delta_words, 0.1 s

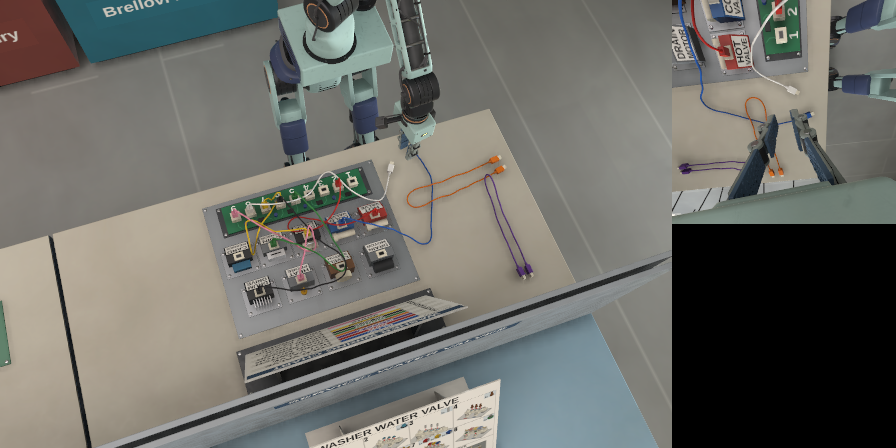R 233 1385 762, 4 100 3, -47 -1 89, 24. Base. Camera 1550, 3 93 37, 100 -3 0

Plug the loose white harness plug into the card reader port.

R near 22 tipaway 4 ccw 12 tipright 5 B500500500
